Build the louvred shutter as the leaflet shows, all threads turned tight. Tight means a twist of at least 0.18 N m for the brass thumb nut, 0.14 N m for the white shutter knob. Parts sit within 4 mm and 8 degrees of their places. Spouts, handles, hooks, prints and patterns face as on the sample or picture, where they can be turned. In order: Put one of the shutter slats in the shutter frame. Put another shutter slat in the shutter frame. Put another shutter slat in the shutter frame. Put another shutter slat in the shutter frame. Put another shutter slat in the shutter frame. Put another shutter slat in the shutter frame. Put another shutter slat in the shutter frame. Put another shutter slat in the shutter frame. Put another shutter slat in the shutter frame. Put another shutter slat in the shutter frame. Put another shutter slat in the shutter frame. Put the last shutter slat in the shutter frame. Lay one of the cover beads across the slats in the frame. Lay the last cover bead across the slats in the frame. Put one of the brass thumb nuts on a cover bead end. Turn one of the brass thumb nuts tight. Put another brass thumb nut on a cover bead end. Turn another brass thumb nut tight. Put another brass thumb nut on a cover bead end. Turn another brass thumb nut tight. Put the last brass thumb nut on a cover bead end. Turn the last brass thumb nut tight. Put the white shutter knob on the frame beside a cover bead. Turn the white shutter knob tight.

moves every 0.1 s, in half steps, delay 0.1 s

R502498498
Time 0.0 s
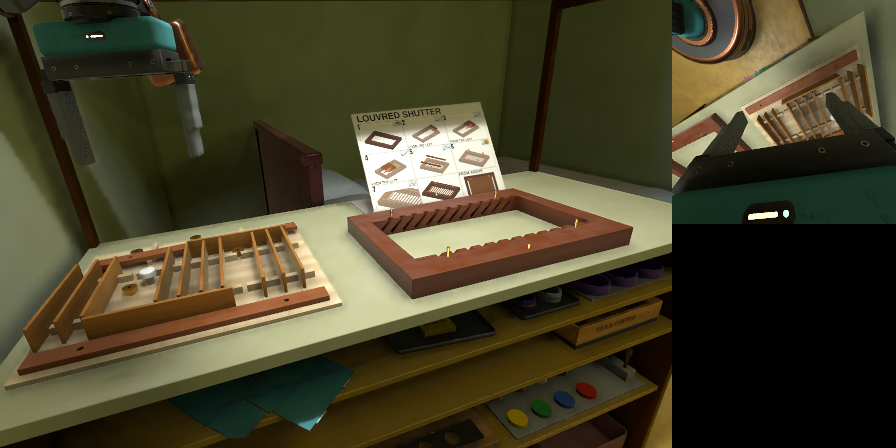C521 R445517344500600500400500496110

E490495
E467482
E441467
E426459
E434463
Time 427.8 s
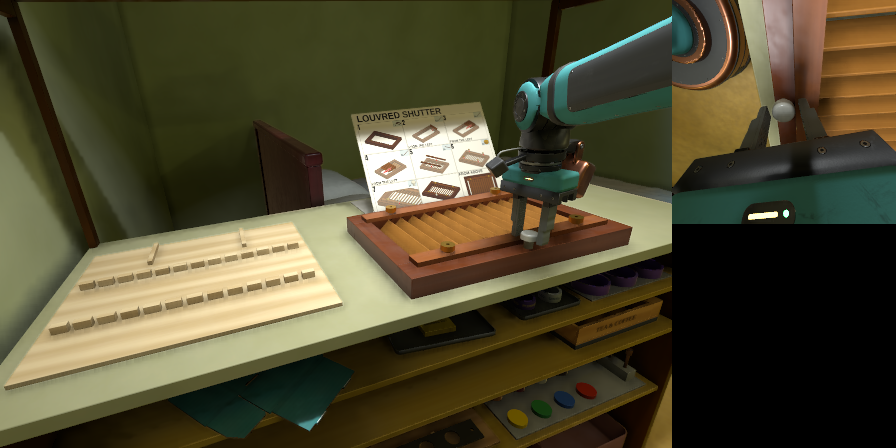C521 R583574396500600499447500585040

R500498497500354500500
R501498497500354500500
R499498498500354500500
R500498498500354500500
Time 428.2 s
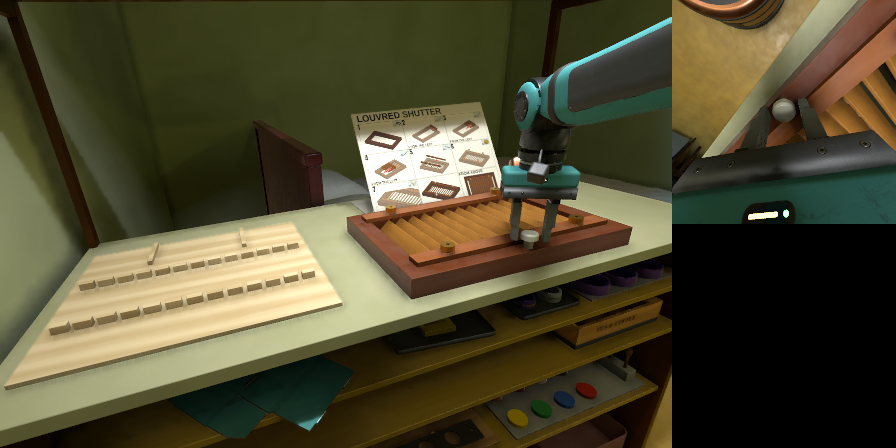C521 R583574396500600500402500520040

R500498498500354500500
R500498498500354500500
R501496498500354500500
R501496498499354502500
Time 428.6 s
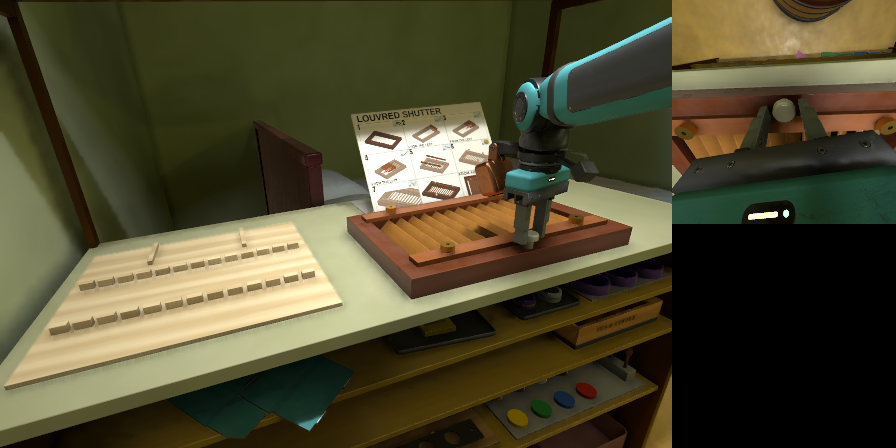C521 R583574396500600500417500444040

R500498497499354501500
R499498498500354500500
R499498498501354502500
R500498498500354502500
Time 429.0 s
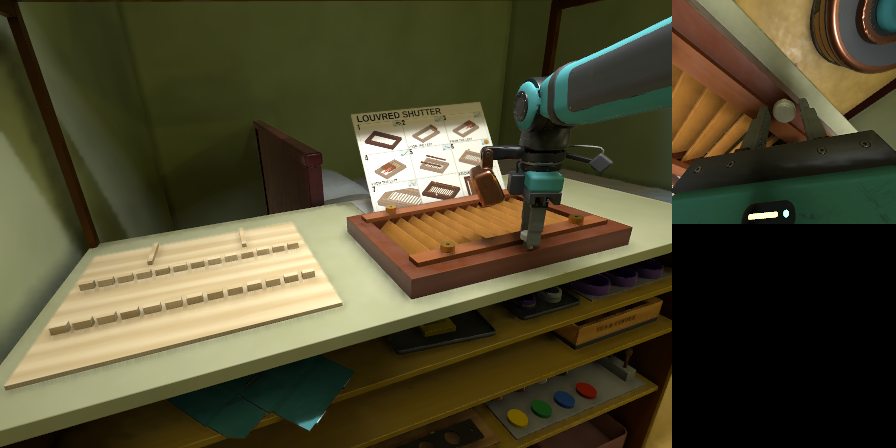C521 R584574395500600500483500401040

R500498498500354500500
R500498500500354500500
R500498500500354500500
R501498498500402500485
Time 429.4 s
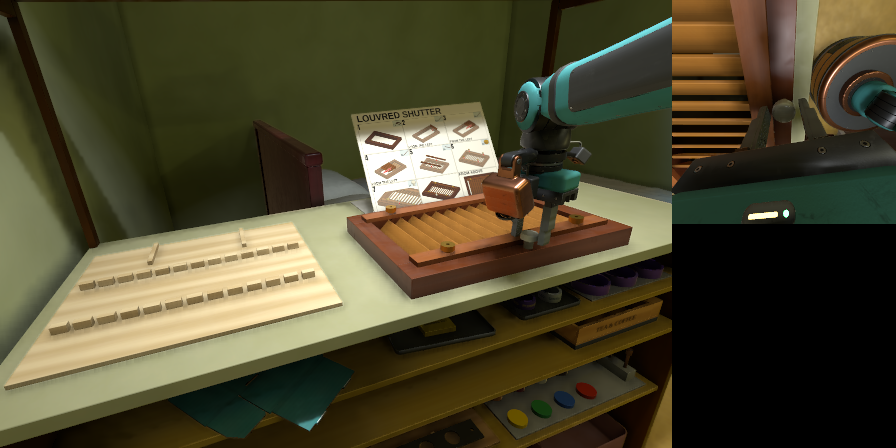C521 R583574395500600500560500420040

R500498497500484500500
R501498497500566500500
R499498498500614500500
R499498498500634500495
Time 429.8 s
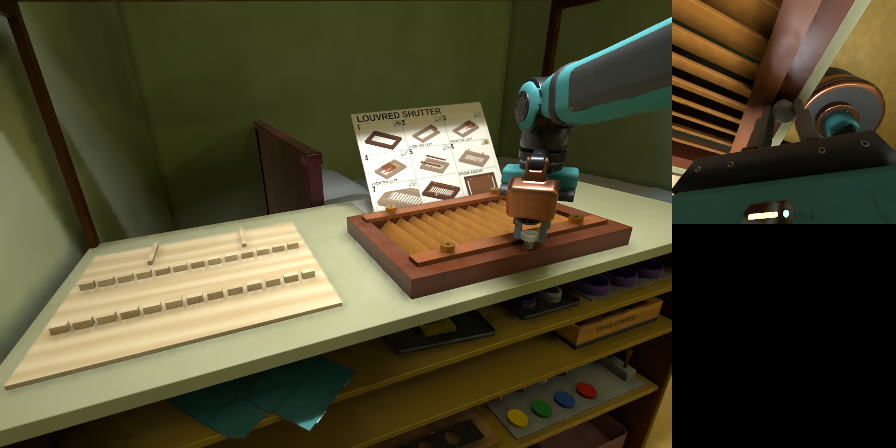C521 R584574396500600500580500440029

R500498497500638500500
R499498497500638500500
R499498497500636500500
R498498498500636500500
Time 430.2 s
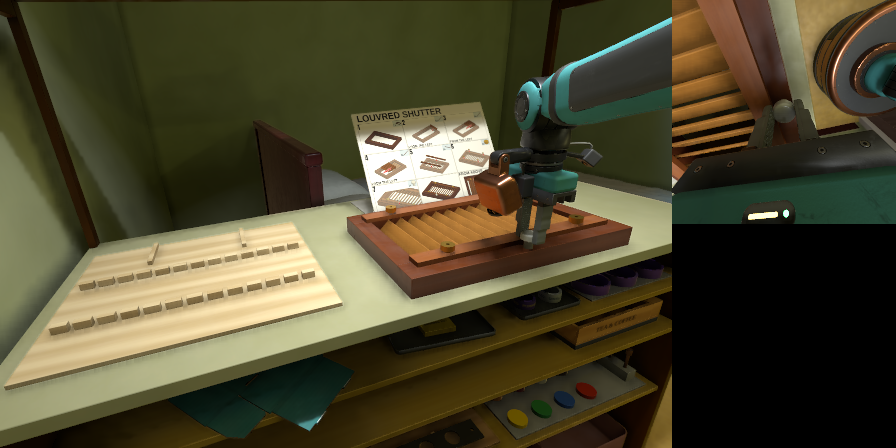C521 R584574396500600500518500402029

R498498498500638500500
R498498498500638500500
R500498500500638500500
R500498500500638500500
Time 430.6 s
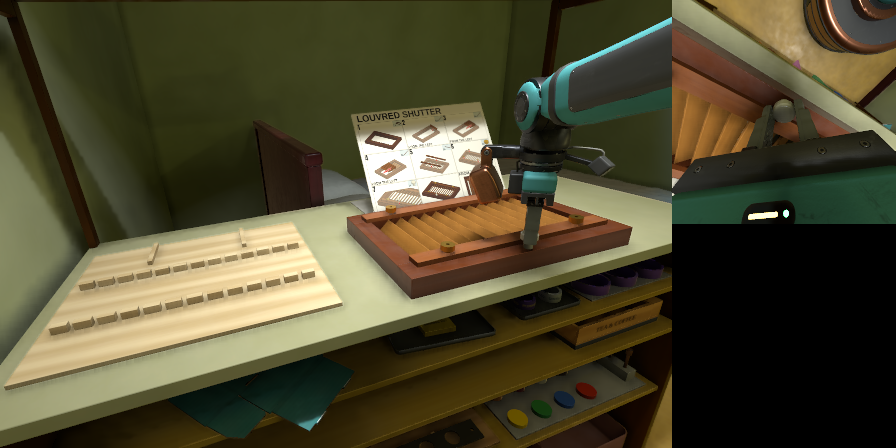C521 R584574395500600500446500416029

R500498500501638501500
R500498500502638501500
R500498500502638501500
R500498500500614500500
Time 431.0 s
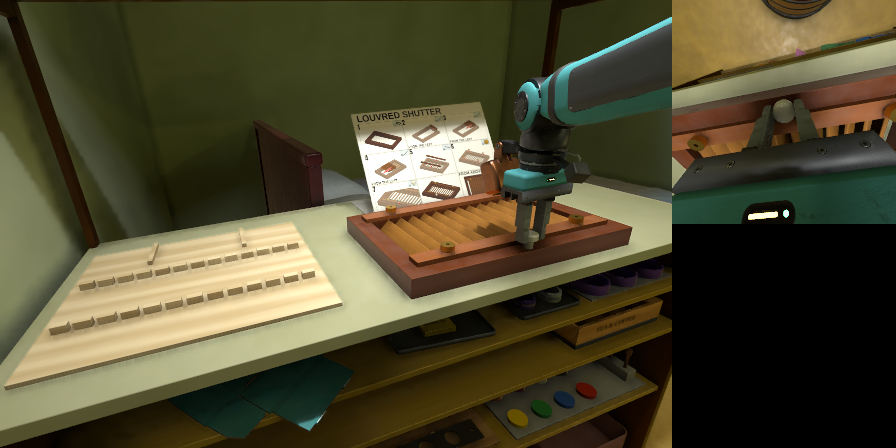C521 R583574395500600500403500476029

R500498500500574500500
hold
hold
hold
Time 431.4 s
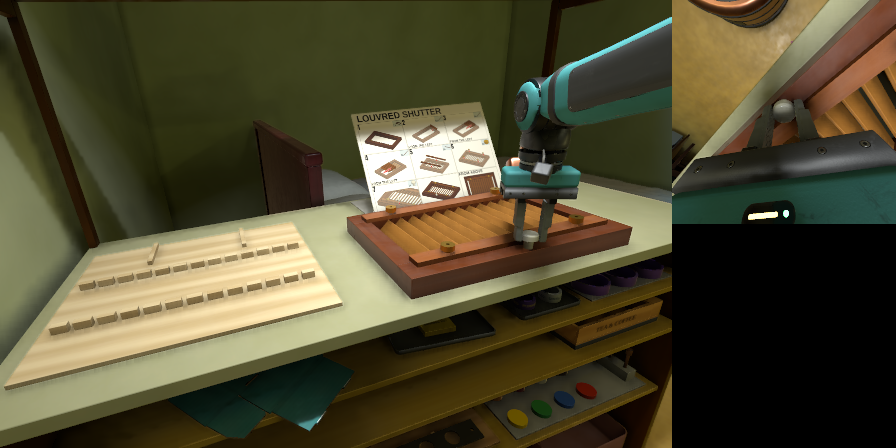C521 R583574395500600499403500526029

R500498500502500499500
hold
hold
R501498502502518499490
R501498502502536499500
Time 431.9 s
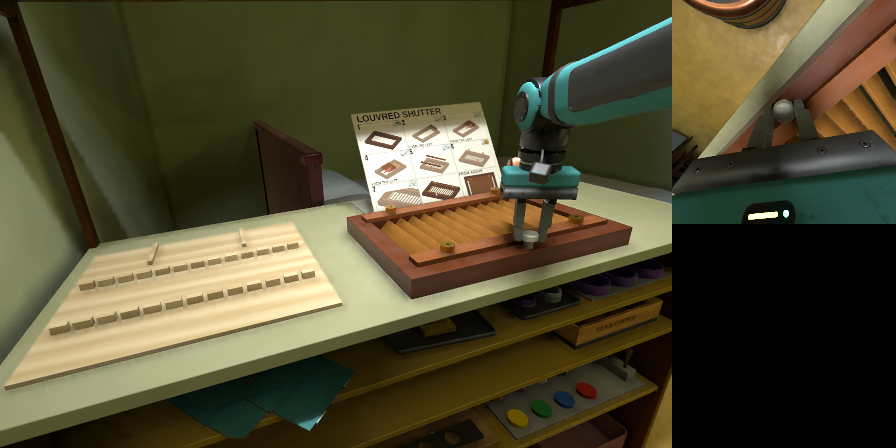C521 R583574395500600499404500527028

R501498502502552499500
R501498502502556499500
R501498502502558499500
R503498501502560499500
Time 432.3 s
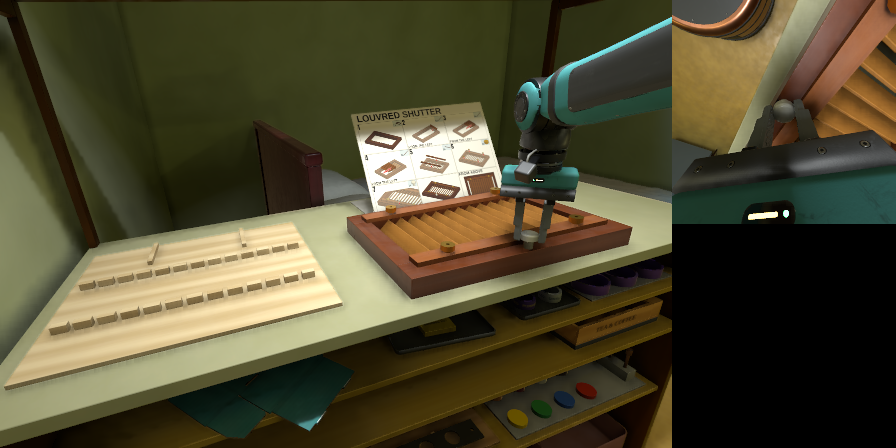C521 R583574395500600500414500552028

R503498501502560499500
R503498500502560499500
R503498500500560500500
R501498499500490500500
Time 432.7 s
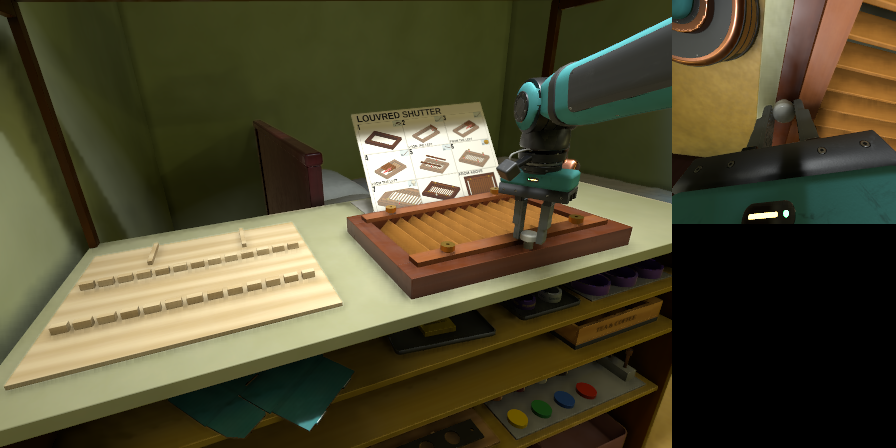C521 R583574395500600500436500577028

R501498498500470500500
hold
hold
hold
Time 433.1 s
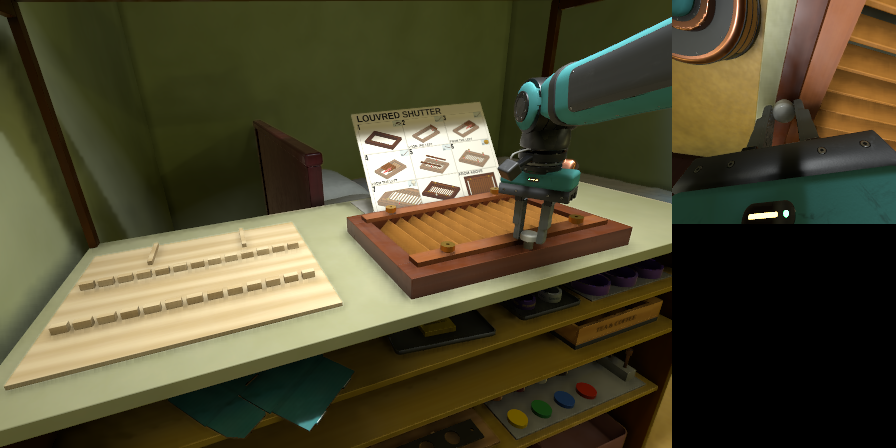C521 R583574395499600499430500572028

R501498499500516500500
R501498499500532500500
R501498499500532500500
hold
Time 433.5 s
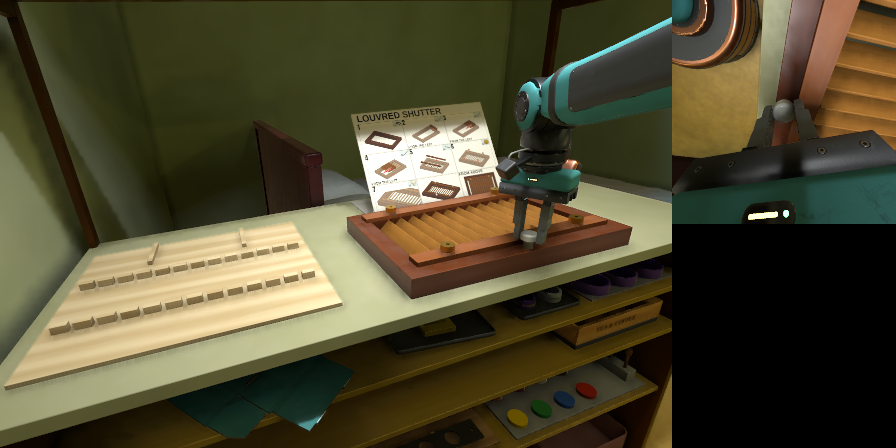C521 R583574395499600499437500577028

R501498498501508498500
hold
hold
hold
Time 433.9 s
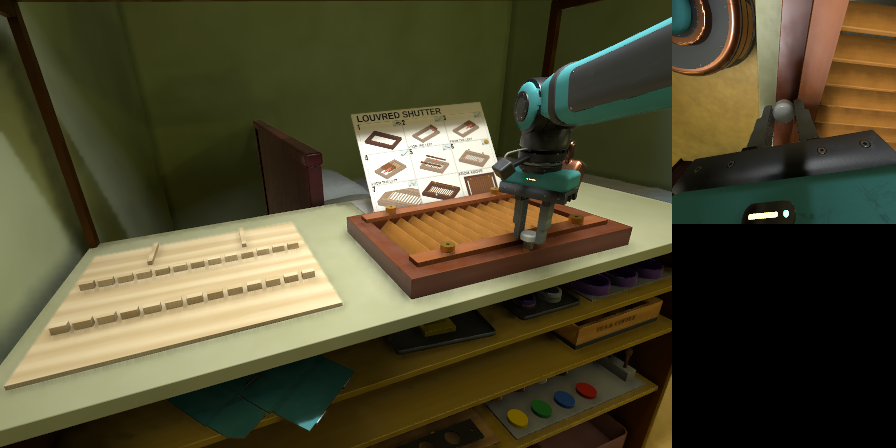C521 R583574395500600500441500581028

R501498498500502500512
hold
hold
hold
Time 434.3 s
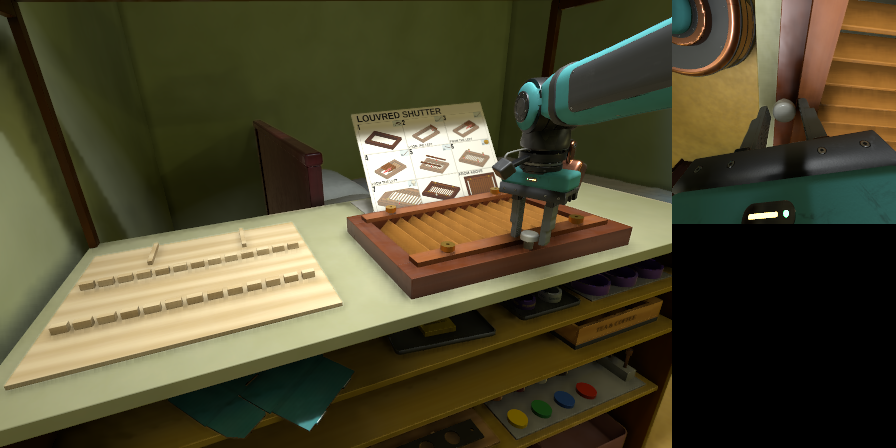C521 R583574395500600500441500581040

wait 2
R500490497
R500478497
R496458505
R493438520
R488414538
